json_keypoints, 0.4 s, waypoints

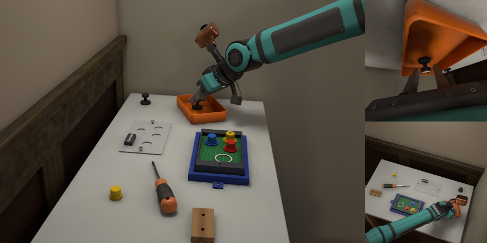R 875 -302 38, 65 -23 -73, 33 95 0, 35. Camera 498 747 470, 34 -84 -42, -92 -39 3
{"arm": {"points": [797.1, -274.6, 125.0, 865.9, -327.6, 37.7, 883.7, -275.8, 37.5]}}

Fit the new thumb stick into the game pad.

{"arm": {"points": [823.6, -270.0, 162.8, 894.4, -322.1, 76.6, 911.6, -270.1, 76.7]}}
